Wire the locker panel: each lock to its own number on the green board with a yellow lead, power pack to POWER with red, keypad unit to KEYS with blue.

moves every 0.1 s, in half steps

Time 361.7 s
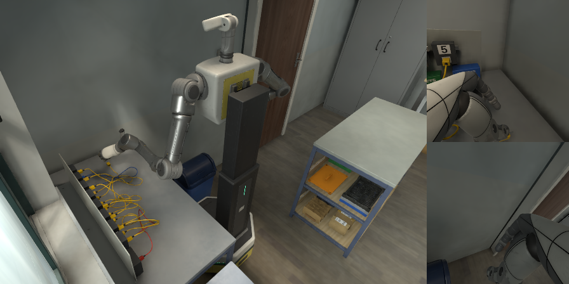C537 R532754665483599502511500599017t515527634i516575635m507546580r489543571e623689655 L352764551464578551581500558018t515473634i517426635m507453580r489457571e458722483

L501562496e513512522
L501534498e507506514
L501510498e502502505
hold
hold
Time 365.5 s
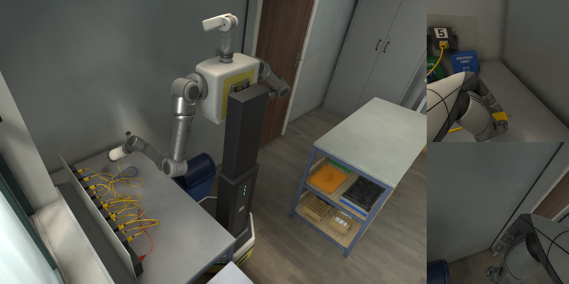C537 R532754665483599502511500599017t515527634i516575635m507546580r489544571e623689655 L361771558464581547580500560005t516466634i517437635m507452568r489454560e464726491

L608476530486488488500t502476491i504523490e559514530
L609478524486486488500t503473489i505526488e549510524
L607476506486482488500t504470488i504529486e538504507
L606472482487476488500t504470487i501531484e530498490
L597468457491470490500t504469487i504530485e524492477
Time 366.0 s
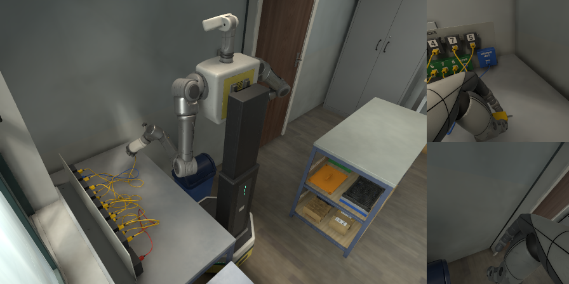C537 R532754665483599502511500599017t515527634i516575635m507546580r489543571e622689655 L386765562467588533572501570004t516465634i518437635m507451568r489454560e476727494

L585466437493466491500t504469486e530490473
L573466426497464492500t504469487e547492480
L561466417499462493500t504470487e559492487
L547468415502460494500t504470487e558492491
L532472416503460497500t504469487
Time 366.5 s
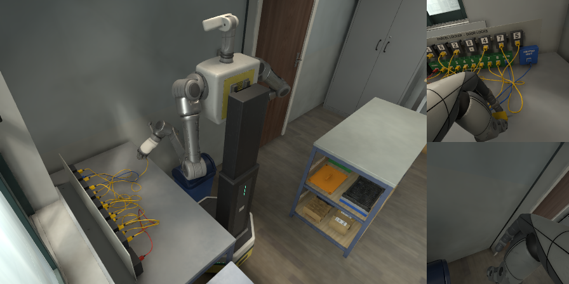C537 R532754665483599502511500599017t515527634i516575635m507546580r489544571e622689655 L406756542464591519543498590004t516465633i518437635m507451568r489454560e489725489

L515476420507460499500t504469487
L501480423509462499500t504469487
L490484427512462503500t504469487e520496504
L484484431513462505500t504469487e511498504
L480484432512462507500t504469487e507502509
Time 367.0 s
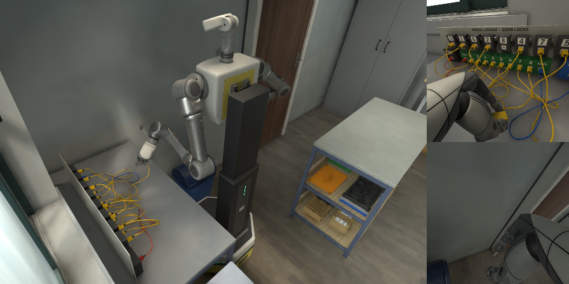C537 R532754665483599502511500599017t515527634i516575635m507546580r489543571e622689655 L406750523458589515511489599004t516465634i518437635m507451568r489454560e497723489

L478486435512462509500t505469487e503504514
L478486437512462509500t505469487e499506514
L478486437512462509500t505469487e494506515
L478486437509462510500t505469487e491506516
L478486437508462512500t505469487e490508520
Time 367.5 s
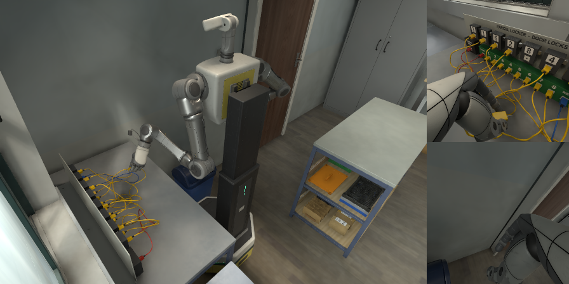C537 R532754665483599502511500599017t515527634i516575635m507546580r489543571e622689655 L400747506447584508479478595004t516465634i518437635m507451568r489454560e496724492

L477488439508464512500t505469487e489512532
L480488438508464512500t505469487e484512530
L479486440508462512500e478510522
L479486440506462513500e470508516
L478488442506464513500e469508513
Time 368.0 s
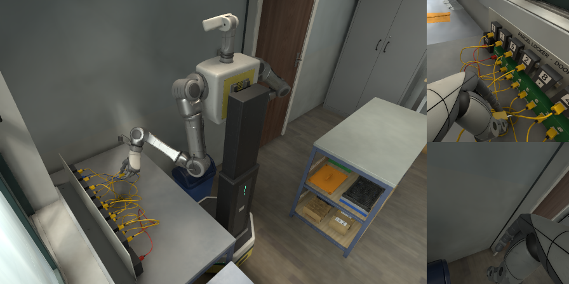C537 R532754665483599502511500599017t515527634i516575635m507546580r489543571e622689655 L394743490437578495452467581004t516465634i518437635m507451568r489454560e491727498

L476490441506464513500e465508512
L470498436504466512500e459506505
L460510432503468510500e455504499
L452530436501480507500e459500490
L450542443500492504500e464498481
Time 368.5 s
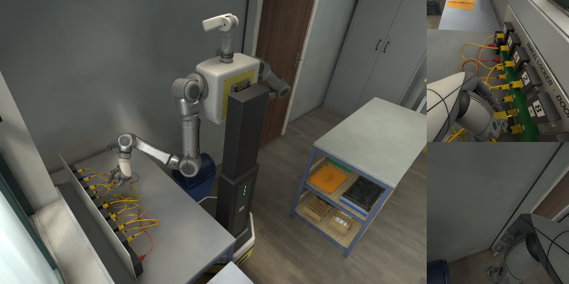C537 R532754665483599502511500599017t515527634i516575635m507546580r489543571e622689655 L385744473434572480436458564004t516465634i518437635m507451568r489454560e481728499

L455536452499498502500e470496479
L465520464e473496483
L480508481e483496489
hold
L501498498t505476491i504523490m500500499
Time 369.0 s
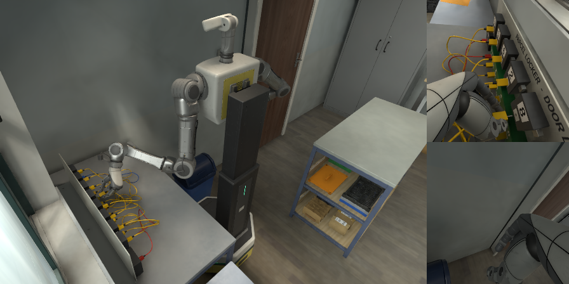C537 R532754665483599502511500599017t515527634i516575635m507546580r489543571e622689655 L377750465433572479435458563004t516465634i518437635m507451568r489454560e476728495

Lt504484495i502515494r500499499
Lt504487496i502513496
Lt504487496
Lt504487496i502514495
L502502501t504487496r500500501
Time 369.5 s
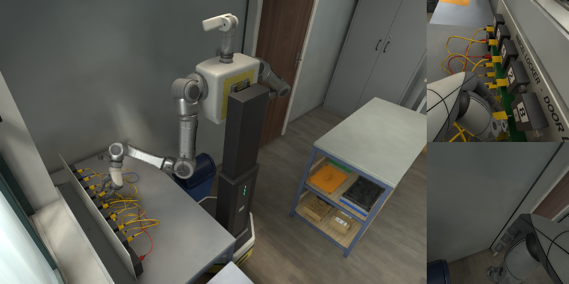C537 R532754665483599502511500599017t515527634i516575635m507546580r489543571e622689655 L377750465433572479435458564005t516465633i517436636m507451567r489453559e476728495

Lt504487496m500500501
Lt504487496
L501498498t504487496
Lt504487496
L498500495499500502500t504487496
L495500491497500503500t504487496
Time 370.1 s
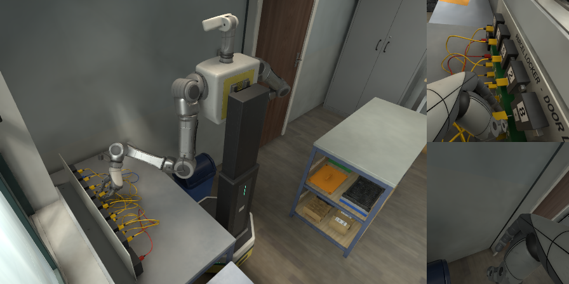C537 R532754665483599502511500599017t515527634i516575635m507546580r489543571e622689655 L377750465433571479436458564005t516465633i517436636m507452568r489453560e476728495

L493500491497500503500t504487496
L494500493t504487496
L494500493499500502500t504487496
L496498494
L498498495
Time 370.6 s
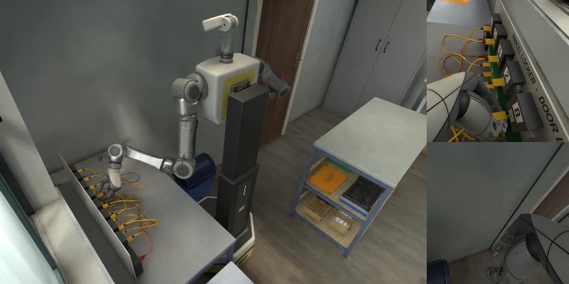C537 R532754665483599502511500599017t515527634i516575635m507546580r489543571e622689655 L375750464432570478436458564005t516465633i517436636m507452568r489453560e475727495

hold
hold
L496500494
L489502489t504486496i503516494
L486502486t504484495i503518493
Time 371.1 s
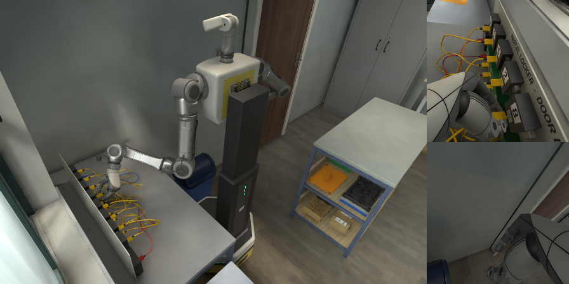C537 R532754665483599502511500599017t515527634i516575635m507546580r489544571e622689655 L374750463432570478436458564005t516465633i517436635m507452568r489453560e474727494

L484502485t504481494i504521492
L484502485t505477492i505524490
L483502484t505474490i505527488
L487502488t505471487i506531485
Lt503468485i507534482
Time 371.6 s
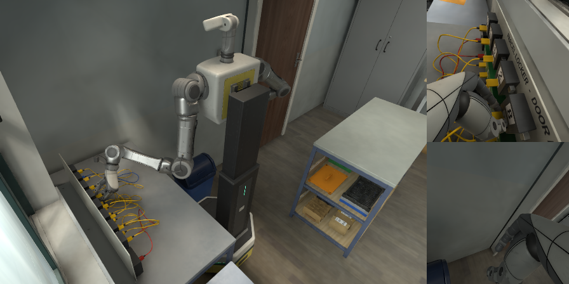C537 R533754665483599502511500599017t515527634i516575635m507546580r489543571e623689655 L372751461432570478436458565004t516464633i517436635m507452568r489453560e472727494

L494500493t503468486
L499498497t503469486
Lt503469486
L499500497t503469485
Lt504468486
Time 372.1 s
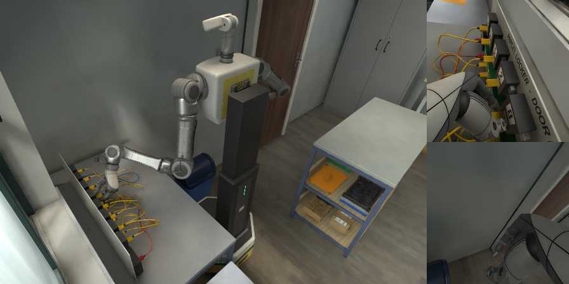C537 R532754665483599502511500599017t515527634i516575635m507546580r489543571e622689655 L372750461432570478436458564004t516464633i517436635m507452568r489453560e473727494

Lt503469486
Lt503469486
Lt504468486
Lt504468486
Lt504468486
Lt504468486
Lt504468486
Lt504468486
Lt504468486
Lt504468486
Lt504468486
Lt504468486
Lt504468486
Lt504468486
Lt504468486
Lt504468486
Lt504468486
Lt504468486
Lt504468486
Lt504468486
Lt504468486
Lt504468486
L499498497t504468486
Lt504468486e499498491
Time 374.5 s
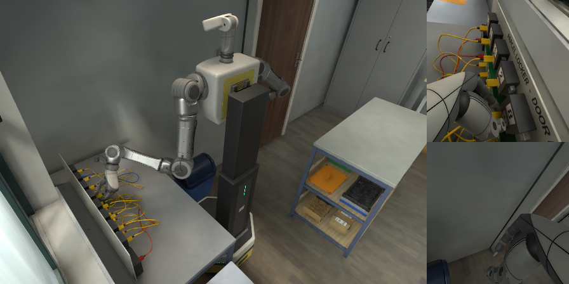C537 R532754665483599502511500599017t515527634i516575635m507546580r489544571e622689655 L372750461432570478436458564004t516464633i517436635m507451568r489453560e473727494

Lt504468486
Lt504468486
Lt504468486
Lt504468486
Lt504468486
Lt504468486
Lt504468486
Lt504468486
Lt504468486
Lt504468486
Lt504468486
Lt504468486
Lt504468486
Lt504468486
Lt504468486
Lt504468486
Lt504468486
Lt504468486
Lt504468486
Lt504468486
Lt504468486
Lt504468486
Lt504468486
Lt504468486
Lt504468486
Lt504468486
Lt504468486
Lt504468486
Lt504468486
Lt504468486
Lt504468486
Lt504468486
Lt504468486
Lt503476490i505526488
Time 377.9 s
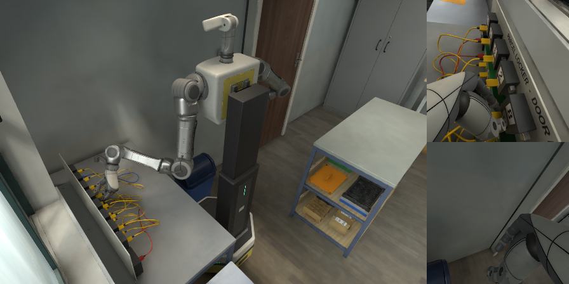C537 R532754665483599502511500599017t515527634i516575635m507546580r489543571e622689655 L372751461432570478436458564004t516464633i517436635m507451568r489453560e473727493

Lt501491498i502509497
L500498500t500501500i500499500
hold
L502500501t500501500
L509500506504502495500i500500499
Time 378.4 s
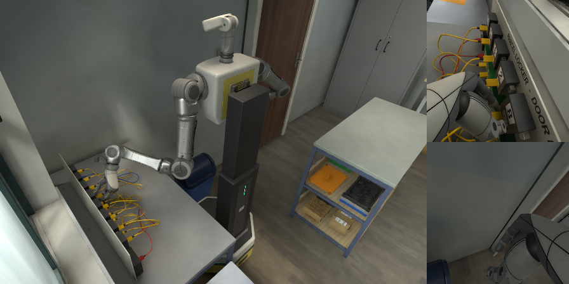C537 R532754665483599502511500599017t515527634i516575635m507546580r489543571e622689655 L372750461432570478436458564007t516465633i517433636m507451568r489453560e473727493

L517500511508506490500t500503500i500498500
L522500515512506487500
L521500517513506488500i500498500
L519500516513506488500
L516500513510506491500m500499504r500502505
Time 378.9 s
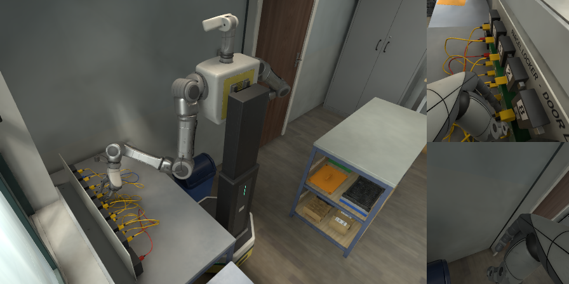C537 R532754665483599502511500599017t515527634i516575635m507546580r489543571e622689655 L377751466438578489436458564011t515468633i517431635m507451568r489453560e473727494

L510500506507504494500i499499500m500500505r500501505
Lt500500501m500502509r500501506
Lm500501505r500501505
Lm499499504r500502505
Lt500499500i500501500m499500504r500502504
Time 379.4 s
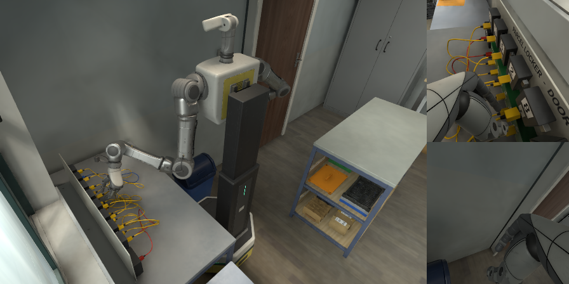C537 R532754665483599502511500599017t515527634i516575635m507546580r489544571e622689655 L378751467440579492436458564011t515469634i516430635m507452577r489456569e474727494

L501500498t501496500i501505500
Lt501495500
L501500498500498500500t501495500i501505500
Lt501496500i500504500
Lt500496499i500504499
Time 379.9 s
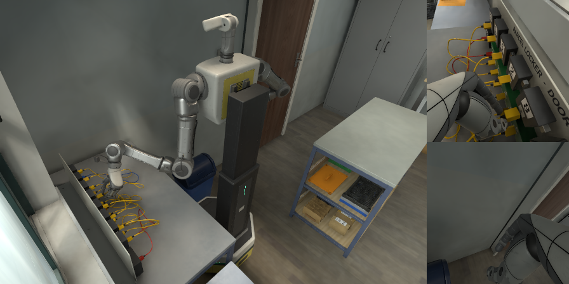C537 R532754665483599502511500599017t515527634i516575635m507546580r489543571e622689655 L378751467440580491435458563002t516463634i517436636m506453580r489457571e473727494

L501500498t501485495i502515495m500500498r500499498
L496500494t503474489i505525488m500500496r500500497
L490500487t503473488i505525487r500500497
L487500484t502478491i504520491m500500497r500500497e489494485
L481502482t502476489i504522489m500500497r500500497
